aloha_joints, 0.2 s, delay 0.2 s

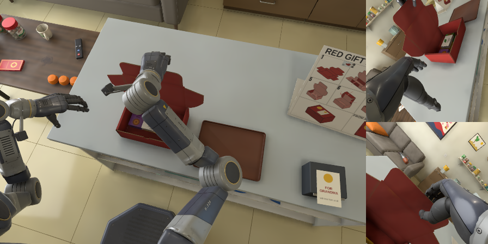R joints 13 69 -53 90 23 -84 36, 615 -20 288, 34 0 -94, 91 24 33, 32, tips 15 23 125, 21 70 125, 4 70 125, -12 70 122, -28 72 109. L joints 54 31 -28 107 59 -104 -41, 444 269 154, 10 -10 -99, -70 70 -15, 96, tips 15 12 123, 21 -106 124, 4 -106 125, -12 -107 121, -28 -104 102. Torso joints 589. Base. Camera 202 -251 952, 37 14 -92, 26 -96 -4
[0.947, 0.535, -0.480, 1.876, 1.034, -1.810, -0.721, 1.00, 0.015, 0.012, 0.123, 0.021, -0.106, 0.124, 0.004, -0.106, 0.125, -0.012, -0.107, 0.121, -0.028, -0.104, 0.102, 0.225, 1.209, -0.933, 1.578, 0.397, -1.460, 0.628, 0.33, 0.015, 0.023, 0.125, 0.021, 0.070, 0.125, 0.004, 0.070, 0.125, -0.012, 0.070, 0.122, -0.028, 0.072, 0.109, 0.589, 0.000, 0.000, 0.000]

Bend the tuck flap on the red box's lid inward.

[0.947, 0.535, -0.480, 1.876, 1.034, -1.810, -0.720, 1.00, 0.015, 0.012, 0.123, 0.021, -0.106, 0.124, 0.004, -0.106, 0.125, -0.012, -0.107, 0.121, -0.028, -0.105, 0.102, 0.225, 1.209, -0.933, 1.578, 0.397, -1.460, 0.628, 0.20, 0.015, 0.031, 0.125, 0.021, 0.063, 0.125, 0.004, 0.064, 0.125, -0.012, 0.062, 0.122, -0.028, 0.065, 0.109, 0.589, 0.000, 0.000, 0.000]
